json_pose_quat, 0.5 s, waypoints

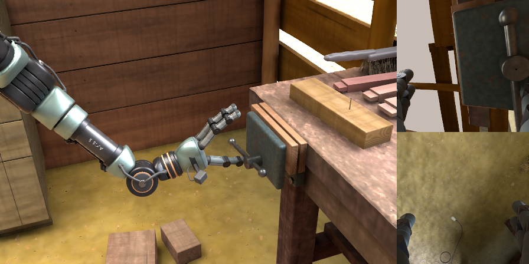R 656 -237 844, 0 0 -100, 0 100 0, 126, tips 0 -75 146, 12 74 147, -12 74 147. L 358 688 720, 64 72 28, 5 32 -95, 126, tips 0 84 141, 12 -74 147, -12 -74 147. Camera 788 -84 1257, -49 70 -51, 83 55 -4
{"right": {"position": [0.656, -0.237, 0.844], "rotation": [0.001, 0.000, -1.000, 0.001], "gripper": 0.126, "thumb": [0.000, -0.075, 0.146], "index": [0.012, 0.074, 0.147], "middle": [-0.012, 0.074, 0.147]}, "left": {"position": [0.358, 0.688, 0.720], "rotation": [0.768, -0.542, 0.261, -0.218], "gripper": 0.126, "thumb": [0.000, 0.084, 0.141], "index": [0.012, -0.074, 0.147], "middle": [-0.012, -0.074, 0.147]}}

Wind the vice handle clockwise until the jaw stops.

{"right": {"position": [0.656, -0.236, 0.845]}, "left": {"position": [0.385, 0.668, 0.758], "rotation": [0.771, -0.539, 0.262, -0.216], "gripper": 0.125, "thumb": [0.000, 0.068, 0.148]}}
